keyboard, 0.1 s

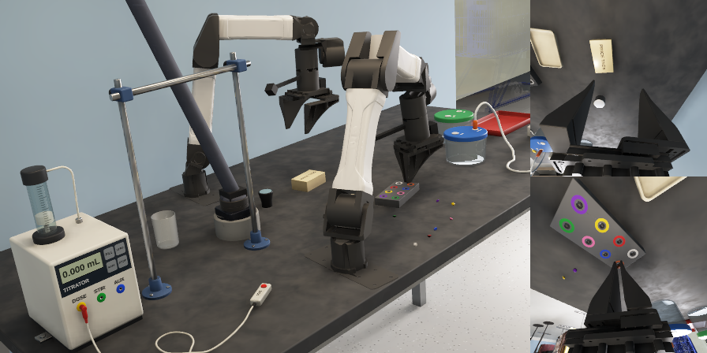R 280 536 1445, 11 99 5, -38 -1 93, 7. L 35 424 1600, -4 100 -1, -59 -2 81, 75. Camera 573, -4 32 95, 99 11 0

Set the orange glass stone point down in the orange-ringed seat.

R> x1 L> a5 r1 w3
